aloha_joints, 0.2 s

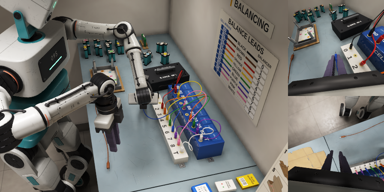R joints 112 48 -102 107 101 -88 57, 460 -220 193, 9 0 -100, 0 100 0, 24. L joints 95 3 -125 72 98 -103 -12, 455 198 49, -18 68 -71, 97 25 0, 11. Torso joints 358. Base. Camera 730 -879 982, -19 75 -63, 97 25 0
[1.665, 0.058, -2.184, 1.253, 1.713, -1.799, -0.212, 0.08, 1.954, 0.845, -1.774, 1.860, 1.761, -1.533, 0.992, 0.19, 0.358, 0.000, 0.000, 0.000]

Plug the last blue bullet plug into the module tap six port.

[1.679, 0.062, -2.175, 1.260, 1.719, -1.815, -0.214, 0.00, 1.954, 0.844, -1.774, 1.860, 1.761, -1.533, 0.992, 0.19, 0.358, 0.000, 0.000, 0.000]
